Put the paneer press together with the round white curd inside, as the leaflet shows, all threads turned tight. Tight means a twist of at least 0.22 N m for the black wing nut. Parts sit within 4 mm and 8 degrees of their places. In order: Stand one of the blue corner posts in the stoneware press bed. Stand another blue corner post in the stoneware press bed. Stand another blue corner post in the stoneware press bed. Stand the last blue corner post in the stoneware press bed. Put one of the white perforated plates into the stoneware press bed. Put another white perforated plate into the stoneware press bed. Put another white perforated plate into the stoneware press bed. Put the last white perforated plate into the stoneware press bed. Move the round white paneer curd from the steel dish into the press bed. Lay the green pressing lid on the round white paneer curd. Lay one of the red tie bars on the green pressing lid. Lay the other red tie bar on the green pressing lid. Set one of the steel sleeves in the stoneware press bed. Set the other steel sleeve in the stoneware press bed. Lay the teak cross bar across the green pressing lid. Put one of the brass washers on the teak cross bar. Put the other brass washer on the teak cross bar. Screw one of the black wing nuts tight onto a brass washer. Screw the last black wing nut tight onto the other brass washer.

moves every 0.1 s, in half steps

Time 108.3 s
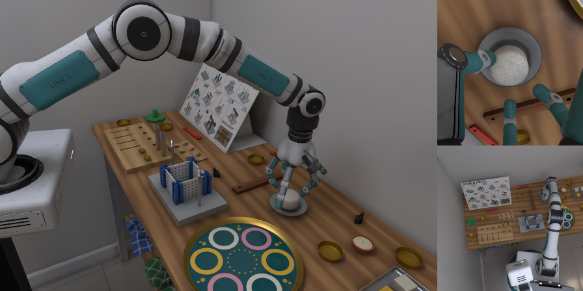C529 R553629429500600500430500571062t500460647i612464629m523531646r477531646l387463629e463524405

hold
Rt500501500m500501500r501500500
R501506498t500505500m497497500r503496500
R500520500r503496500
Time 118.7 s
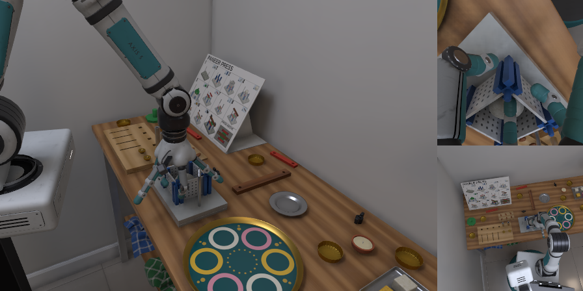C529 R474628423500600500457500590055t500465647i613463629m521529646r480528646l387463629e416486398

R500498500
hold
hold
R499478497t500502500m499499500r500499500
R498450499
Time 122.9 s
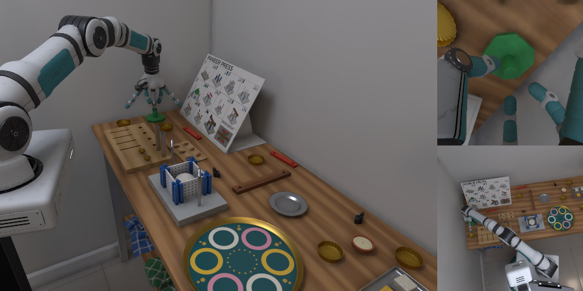C529 R433628572497599514482486597049t500467646i611464631m520526647r481526647l389464631e410540468

R497522501t500505500m496496500r503495500
R497518501t500506500m497495500r503495500
R498514499t500506500m497495500r504495500
R498512499t500506500m497495500r504495500
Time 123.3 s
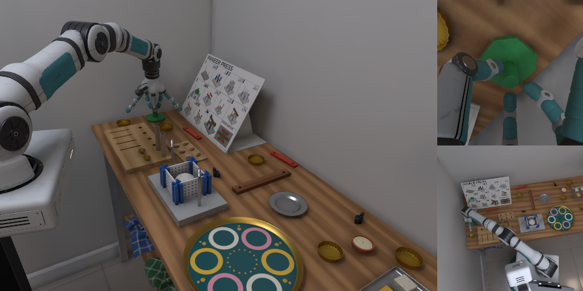C529 R433634573497599513482486597036t500474647i611464631m515521647r485520647l390465632e410544469

R498508499t500506500m496495500r504495500
R498506499t500506499m496495499r504495499
R499504497t500506499m496495499r504495499
R499504497t500505500m496495500r504495500
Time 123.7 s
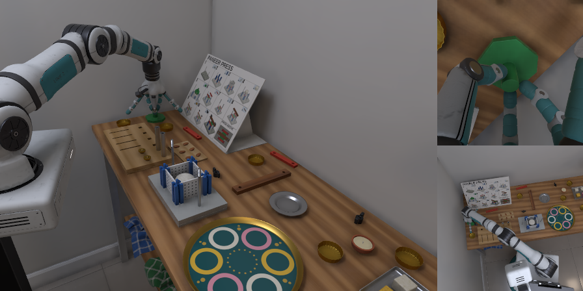C529 R433636573497599514482486597021t500481646i611464631m511515647r489515647l390465632e410545469

Rt500502500m497496500r502498500
Rt500502498i501500499m499498498r502497498l498499498
Rt500507495i499500501m496495495r504494495l500499500
Rt500512493i496501504m494491493r506491493l503501503
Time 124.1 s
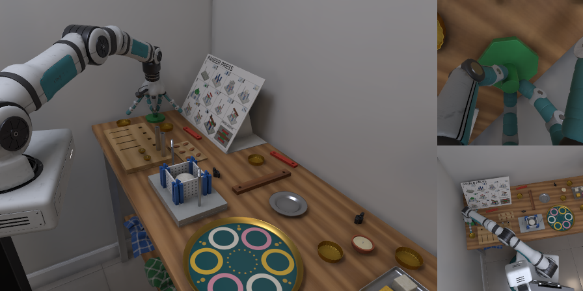C529 R433636574497599514482486597018t500482646i611464631m510514646r491513647l390464632e410546469

Ri493502506r506491494l506502505
Ri493503506l507502506
Ri493502505l506502505
Ri495502504l505502504
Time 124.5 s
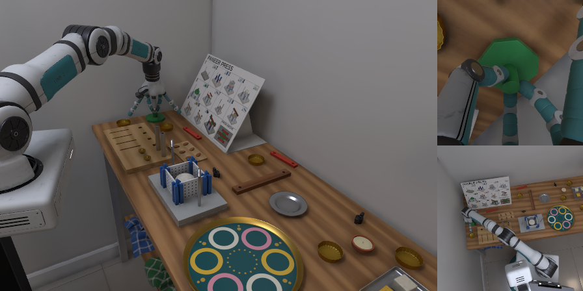C529 R433637573497599514482486597017t500483645i603467638m510514646r491513646l396466637e410546469

hold
R498496495i496501502
Ri498500501
hold
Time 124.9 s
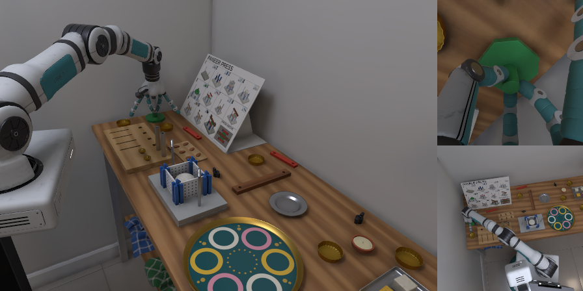C529 R433636573497599514482486597017t500483646i598468641m510514646r491513646l399468640e410545469

Ri497501502
hold
hold
hold
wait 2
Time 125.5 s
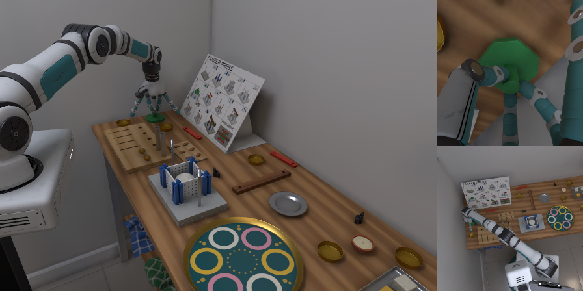C529 R433636573497599514482486597017t500483645i595469643m510514646r491513646l400468640e410545469

R499476497
R499452497
R499416497
R500388496
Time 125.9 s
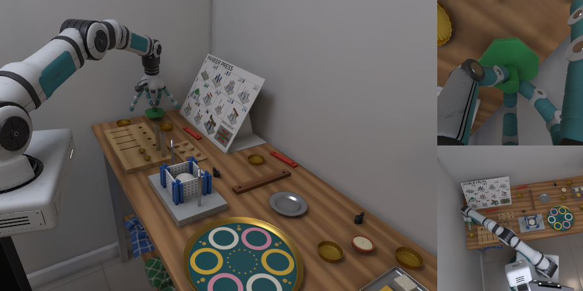C529 R433630573497599514482486597017t500483646i595469643m510513646r491513646l400468640e410541468

R499372497
R498372493
R503376480
R511384461
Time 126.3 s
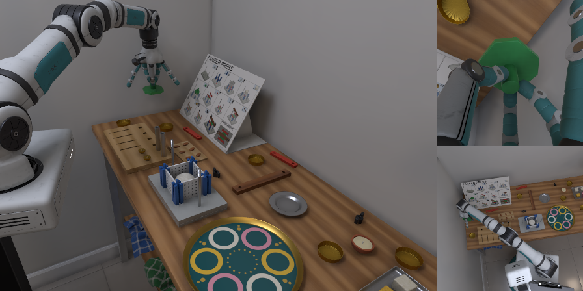C529 R433600572498599514482486597017t500483646i595469643m510513646r491513646l400468640e409531464

R518414436
R523446419
R528468406500498500500
R532482394
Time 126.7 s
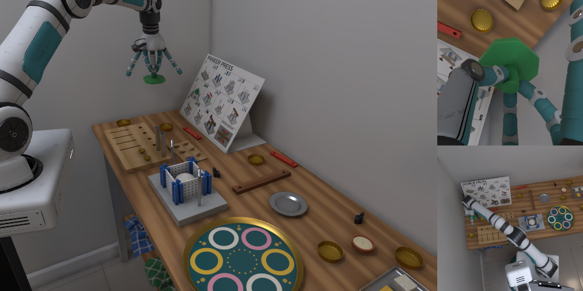C529 R439587556497599514482485597017t500483646i595469643m510513646r491513646l400468640e409511450

R534492384498498499500
R536496379498498499500
R537498377
R537498377500498500500
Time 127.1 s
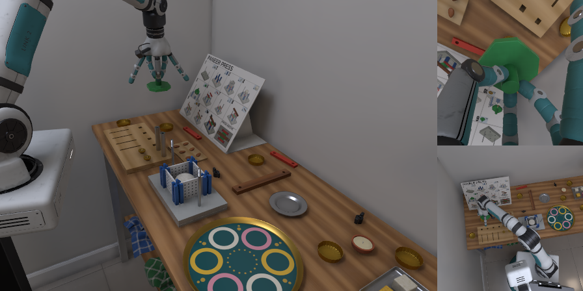C529 R447586531497599514480485597017t500483646i595469643m510513646r491513646l400468640e409496432

R536498379
R536498379498498499500
R537498377
R537496377497496501500
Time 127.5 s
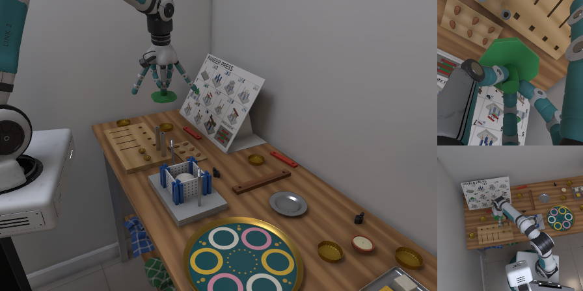C529 R455586508497599515479485597017t500483646i595469643m510513646r491513646l400468640e407487415

R537496377
R539498378498498499500
R539498378
R539498378498498499500
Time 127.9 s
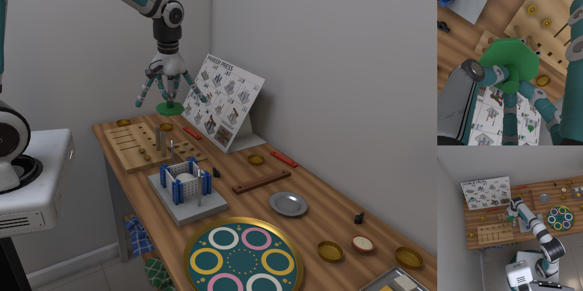C529 R465586478497599514477485596017t500483646i595469643m510513646r491513646l400468640e403483401

R539498378
R539500378498498499500
R537510381
R535532387498498499500
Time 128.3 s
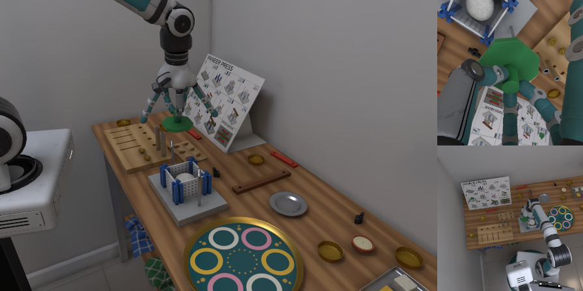C529 R473587452497599514476485596017t500483646i595469643m510513646r491513646l400468640e399482393

R530558405498496499500
R520588437
R511598466
R505578487
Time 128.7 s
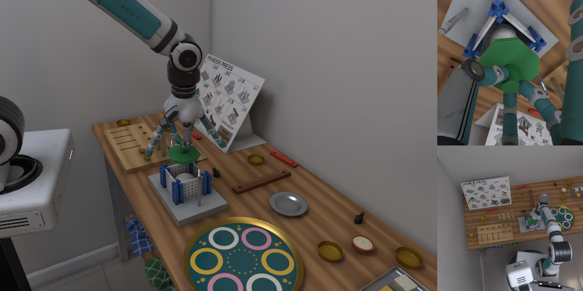C529 R478605438496599514474486596017t500483646i595469643m510513646r491513646l400468640e406483394

R501546496
R499518497
hold
hold
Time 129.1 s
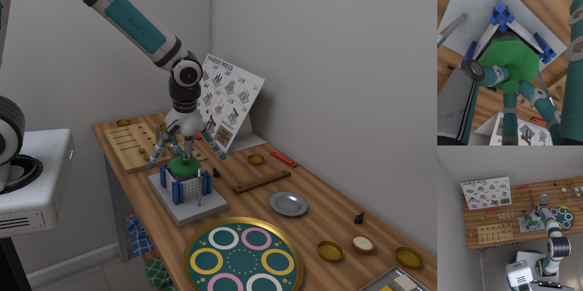C529 R478611438496599513474486596017t500483646i595469643m510513646r491513646l400468640e410484396

R498502499499496497500
R498508499499492497500
R498510499499494497500
R499508497
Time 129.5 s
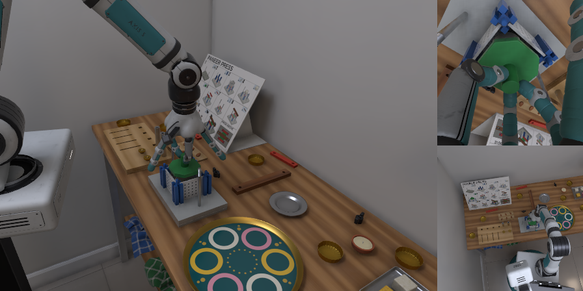C529 R478612438497599512471487595017t500483646i595469643m510513646r491513646l400468640e410484397

R499508497
R499510497
R499514497
R499516497
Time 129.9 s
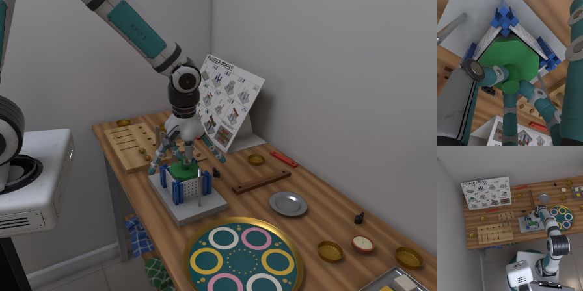C529 R478615438498599512470488595017t500483646i595469643m510513646r491513646l400468640e412485397

R499518497
R499516497
R499510497
R499504497
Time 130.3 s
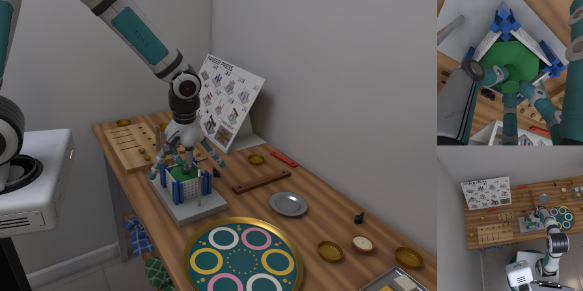C529 R479619438498599512470488595017t500483646i595469643m510513646r491513646l400468640e415485399

hold
hold
Rt500508496m496494497r504493496
R497496497t500503499m499498499r501498499
Rt500499500m500501500r500501500
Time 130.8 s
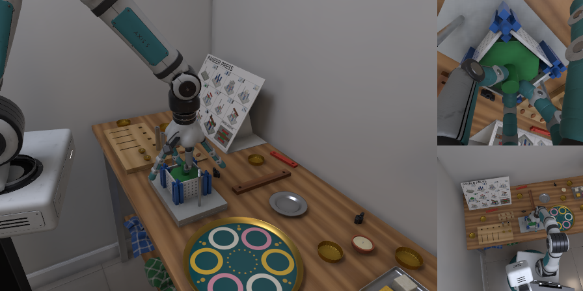C529 R478619438498599512470488595018t500483646i595469643m510514646r490513646l400468640e414485399

Rr500501500
Rm501501500r500501500
Rt500499499r499501499
R499496497t500497499m502502499r498502499
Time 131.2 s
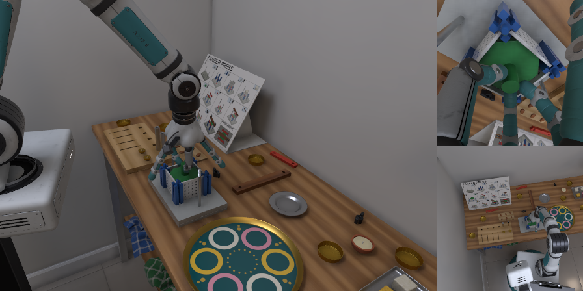C529 R478619438498599512470488595021t500481646i595469643m511515646r490515646l400468640e414485399

R499490497t500493500i506498496m504505500r495506500l496499497
R499476497t500490501i510497493m506508501r493509501l492497494
R506462502500504500500t500488501i510497493m507510501r492511501
R533446521499512502500t500488501i509497493m508511501r493511501l495498496
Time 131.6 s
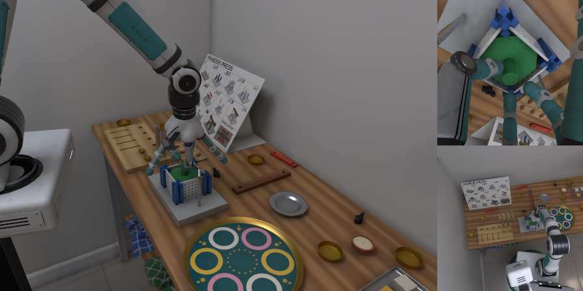C529 R479615438498599512471488595040t500471646i603466637m516522647r483522646l394466636e412484397

R564442544497520503500t500488500i509497493m508511500r493510500l494498495
R591462559495524502500t500488500i507498494m507510500r493510500l495498495
R604486568496526500500t500488500m507510500r493510500
R610498570497526501500t500489500i502499498m507510500r493510500l497499497
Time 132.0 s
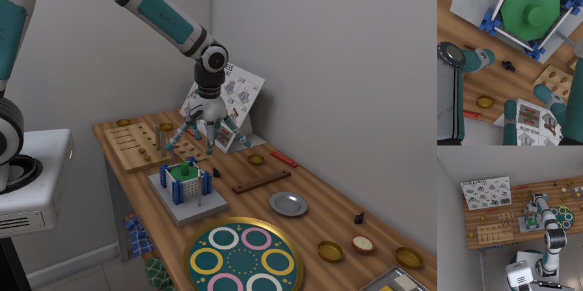C529 R497607450498600509488491599070t500456647i611464631m525534647r475534647l391464632e422489404

R611498568497524501500t500489500m507510500r493510500
R610498566496524500500t500489500m507510500r493510500
R607498567496526499500t500489500m507510500r493510500l496499496
R600500562498524499500t500489500m507510500r493510500
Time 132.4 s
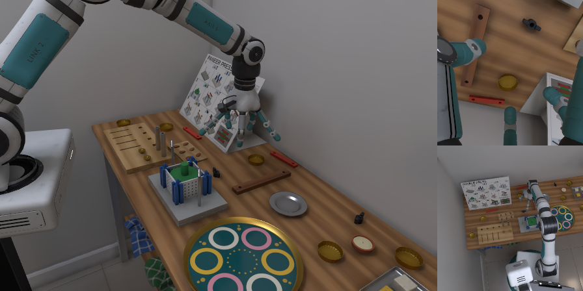C529 R521607466498600506507494600097t500442647i612463630m533545647r467546647l390464632e441503416

R592502555499520497500t500489500m507510500r493510500
R582512549499518497500t500488500m507510500r493510500l497499497
R571526543499518497500t500488500m507510500r493509500
R565538538496518499500t500488500m507509500r493509500
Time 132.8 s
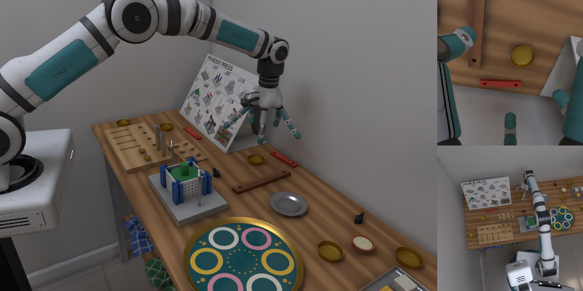C529 R539610478499600504522497598126t500428647i612463630m541557647r459557647l390464631e454523425

R552558531496518499500t500489500m507509500r493509500l497499497
R533592521497520497500t500490500m507509499r493510499
R516598508497520497500t500488499m507509499r493509499l497499497
R506574502499514497500t500492500m505507500r495507500
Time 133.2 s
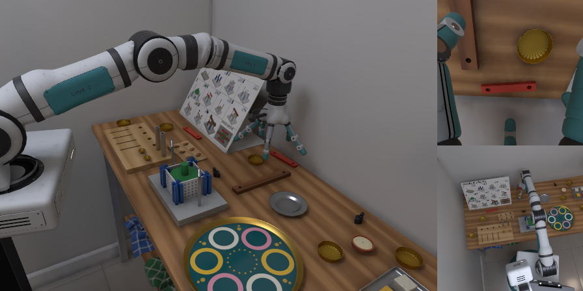C529 R547628483499600500536500593155t500414647i612463630m550568647r450569647l389464631e462544431

R500540500501508498500t500496500m503504500r497504500
R499514497
R499500497
hold
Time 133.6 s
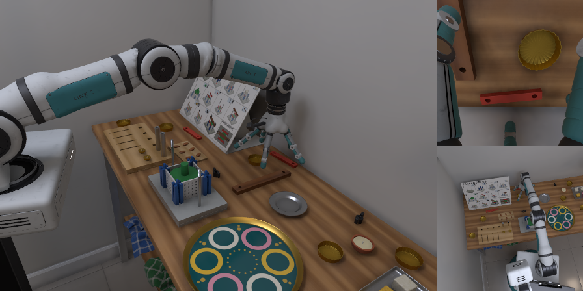C529 R548634483500600500539500592158t500410647i612463630m553573647r447573647l389464630e462547431

hold
Rt500489494m504506497
Rt500488494m505507496
Rt500488493
Rt500489493m505506496
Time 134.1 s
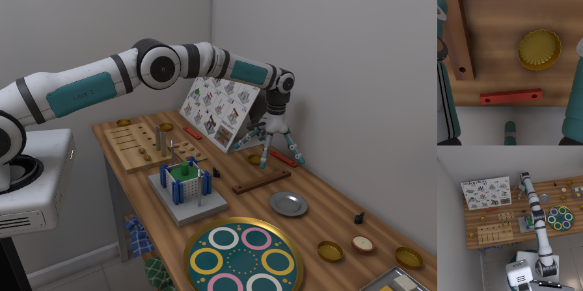C529 R548634483500600500539500592158t500398641i612463630m557578644r447573647l388464630e462547431

Rt500489492m505506496
Rt500489492m504506496
Rt500490491m503505496
Rt500492493
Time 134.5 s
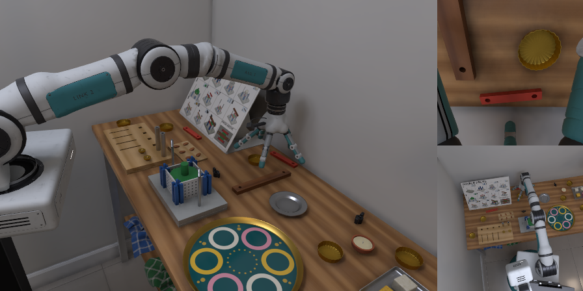C529 R548634483500600500539500592158t500384630i612463630m562585639r447573647l388464630e462547431

Rm503504497
Rt500499498m503504496
Rm503504497
Rm502502497
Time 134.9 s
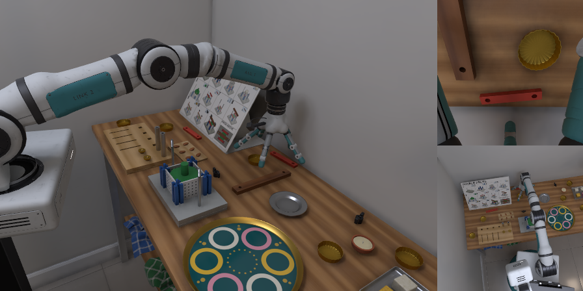C529 R548634483500600500539500592158t500382627i612463630m565590635r447573647l388464630e462547431

R497502497m502503497
R497520497
R497538497m503504496
R499544497m503504496
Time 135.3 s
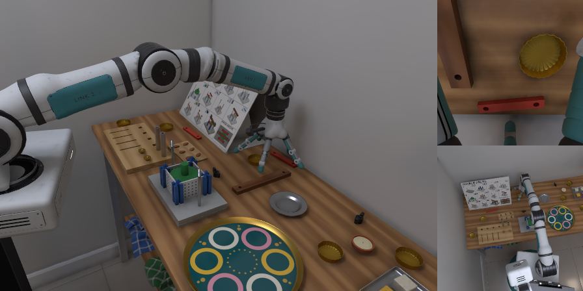C529 R547640483500600500539500592158t500382627i612463630m567593632r447573647l388464630e463549431

R499536497
R493520495
R485504494500500500500
R475496493
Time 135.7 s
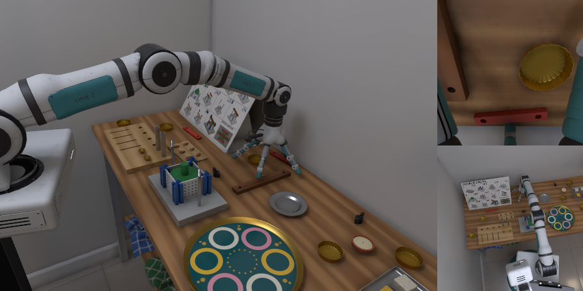C529 R546644482500600500539500592158t500382627i612463630m569595630r447573647l388464630e463550432

R466496489
R463496486
R463496486
R472498489
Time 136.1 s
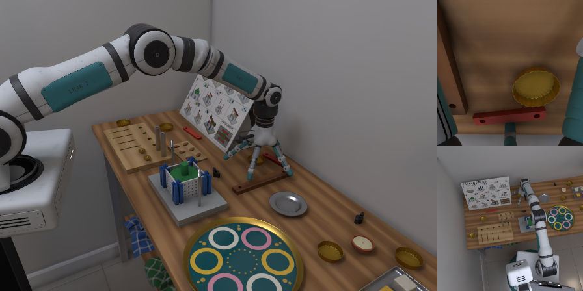C529 R538644480500600500539500592158t500382627i612463630m569595630r447573647l388464630e460539431

R483498494
R491498495
hold
hold
hold
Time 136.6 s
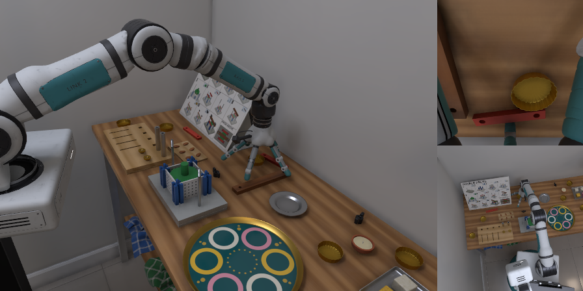C529 R537644479500600500539500592158t500382627i612463630m569595630r447573647l388464630e459536430

R498488499t500532520m482475517r502497500l499500499
R498474499t500535520m480472517r504494500
R501454498500502500500t500534516m480473514r506492500
R508442501501508498500t500517504m488483504r506492499
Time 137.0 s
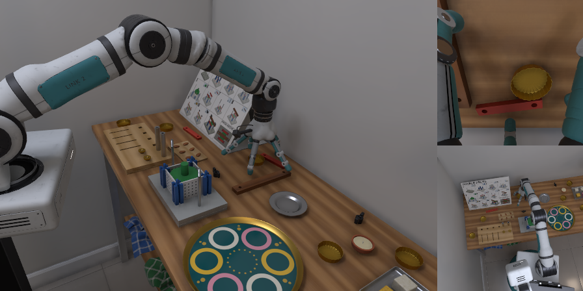C529 R537637480500600500540500591149t500417647i612463630m549568646r452566647l389464631e458534430

R528454511504524495500t500508501m492488501r506492500l498499498
R548476521509540493500m493490500r506492500
R555498525512546492500t500503500m493491500r506491500
R550506526511544494500t500504500m493491500r507491500
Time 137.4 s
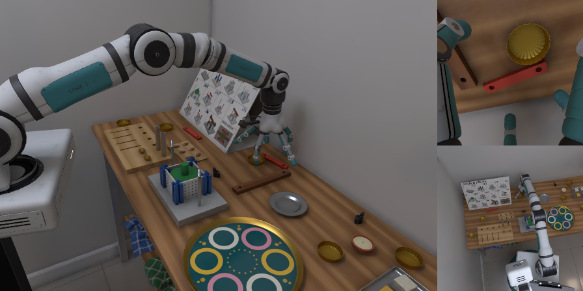C529 R547633485506600505565492576126t500424647i612463630m540555646r460556647l388464630e460539430

R538506519508534495500t500506500m493491500r507491500
R524504511506522496500t500508500m493491500r507491500
R509500504503512497500t500510500m493490500r507490500
Rt500510500m493490500r507490500
